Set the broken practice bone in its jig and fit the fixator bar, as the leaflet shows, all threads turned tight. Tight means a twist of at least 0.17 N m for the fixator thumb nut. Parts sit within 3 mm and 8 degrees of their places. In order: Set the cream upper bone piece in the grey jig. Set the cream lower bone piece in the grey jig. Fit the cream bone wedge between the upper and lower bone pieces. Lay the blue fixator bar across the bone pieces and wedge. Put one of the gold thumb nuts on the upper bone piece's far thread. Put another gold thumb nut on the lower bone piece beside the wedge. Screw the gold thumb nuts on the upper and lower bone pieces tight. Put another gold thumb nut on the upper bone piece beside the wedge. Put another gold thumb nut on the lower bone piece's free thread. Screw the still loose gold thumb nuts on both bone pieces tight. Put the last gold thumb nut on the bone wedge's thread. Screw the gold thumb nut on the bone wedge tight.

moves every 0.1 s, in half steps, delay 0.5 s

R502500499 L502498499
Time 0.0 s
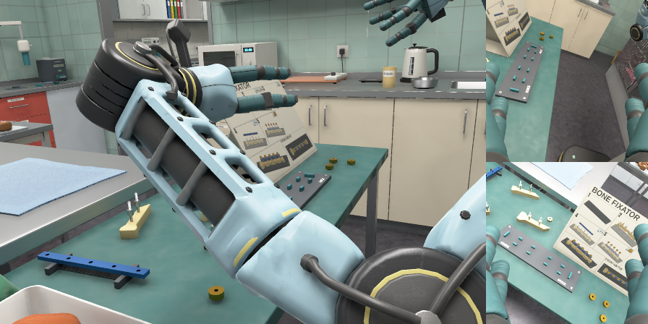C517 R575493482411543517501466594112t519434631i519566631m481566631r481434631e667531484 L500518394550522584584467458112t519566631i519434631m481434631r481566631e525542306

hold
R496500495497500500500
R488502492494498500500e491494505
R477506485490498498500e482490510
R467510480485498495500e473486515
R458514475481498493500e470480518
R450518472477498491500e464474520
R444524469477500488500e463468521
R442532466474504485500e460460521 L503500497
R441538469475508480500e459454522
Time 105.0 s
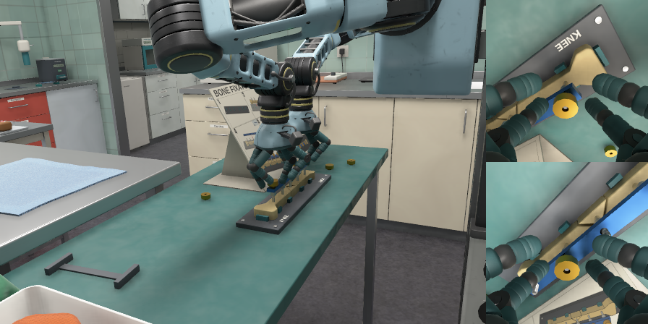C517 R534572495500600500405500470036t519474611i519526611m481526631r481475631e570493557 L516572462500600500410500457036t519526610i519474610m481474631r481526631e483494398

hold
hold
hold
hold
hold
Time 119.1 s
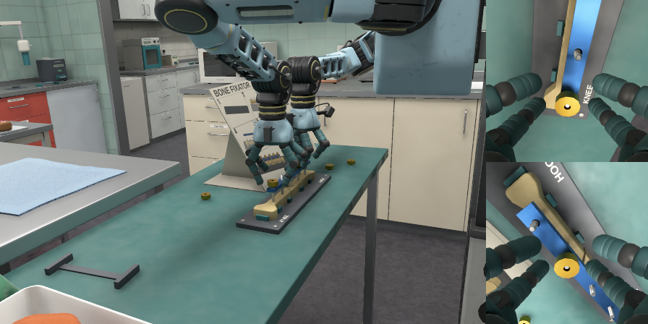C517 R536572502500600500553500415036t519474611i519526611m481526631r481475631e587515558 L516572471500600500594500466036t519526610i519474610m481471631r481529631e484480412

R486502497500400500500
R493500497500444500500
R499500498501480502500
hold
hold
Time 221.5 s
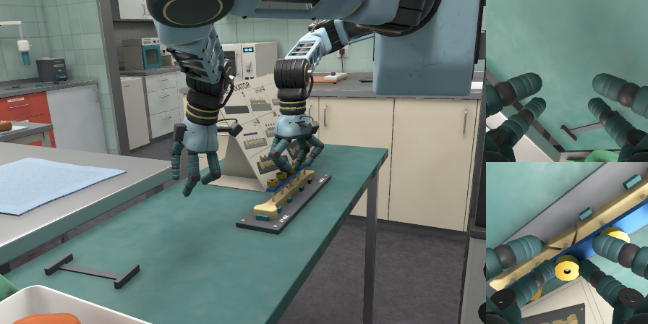C517 R528572484500600499410500457036t519474611i519526611m481517630r481482630e562498550 L472564447474595517545527415036t519526610i519474610m481472631r481529631e488479368

R486498497501598502500
R480498499500638500500
R478498503500650500500
R478498507500652500500
R482498512500652500500
R487498516501652502500
R489498519501652502500
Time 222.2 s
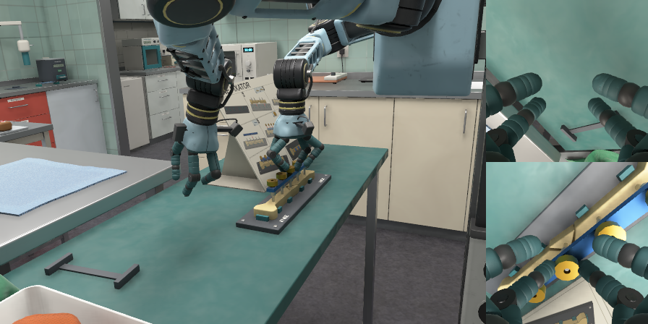C517 R527572484500600500403500477036t519474611i519526611m481517630r481482630e562499549 L472564447474595517545527415036t519526610i519474610m481472631r481529631e488479368

R493498522501652502500 L503498501
R498498523500652500500
R504498524500652500500
R508498523500652500500
R513498520500652500500
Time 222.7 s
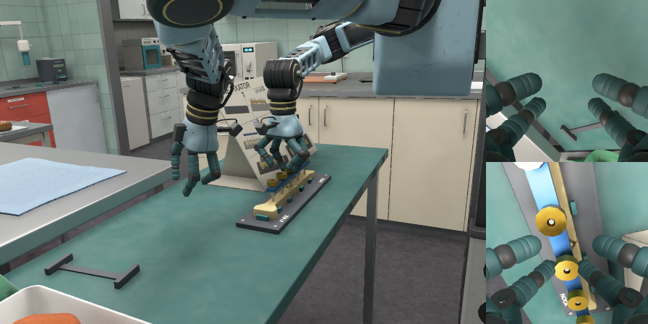C517 R523573485500600499434501575036t519474611i519526611m481517630r481482630e564505549 L472564447474595517545527415036t519526610i519474610m481472631r481529631e488479368

R517498518500644500500
R515498512500604500500
R509498506500558500500
hold
hold
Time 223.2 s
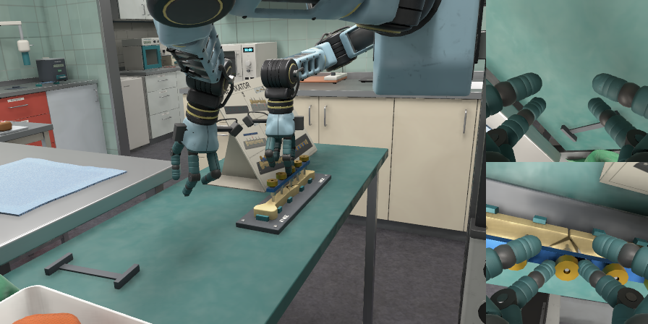C517 R522572490500600500536500593036t519474611i519526611m481517630r481482630e569510550 L472564447474595517545527415036t519526610i519474610m481472631r481529631e488479368

hold
hold
Rm500511500r500489500
Rm500510499r500489499
Rm500509498
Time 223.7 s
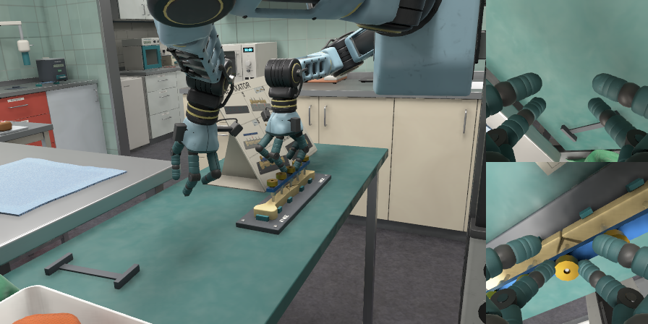C517 R524573493500600500587500550036t519474611i519526611m481517630r481482630e573513552 L472564447474595517545527415036t519526610i519474610m481472631r481529631e488479368

Rm500508500r500493500
Rm500502501r500499501
Rm500499502r500502501
Rr500503501
hold
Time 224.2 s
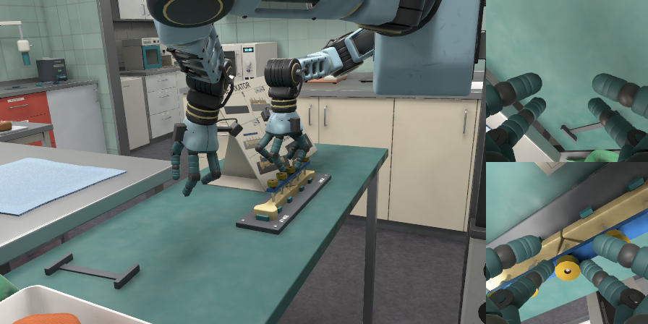C517 R524572492500600500587500550036t519474611i519526611m481522630r481477630e573513551 L472564447474595517545527415036t519526610i519474610m481472631r481529631e488479368

hold
R497498495500460500500
R492496491500420500500
R488494486500388500500
R490496485500380500500
R493496483500378500500
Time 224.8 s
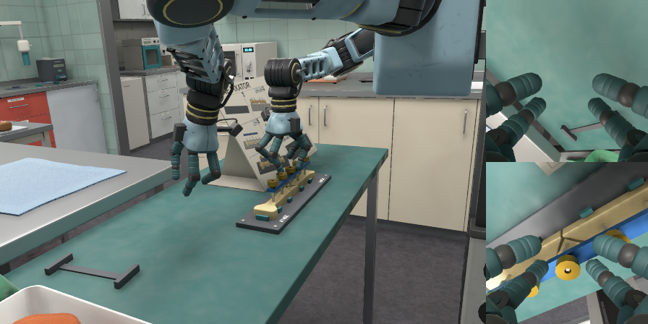C517 R524572492500600500587500550036t519474611i519526611m481526631r481474631e573513551 L472564447474595517545527415036t519526610i519474610m481472631r481529631e488479368

R498500482500378500500
R501500480500376500500
R502502482500382500500
R504502488498416501500
R503500493498454501500
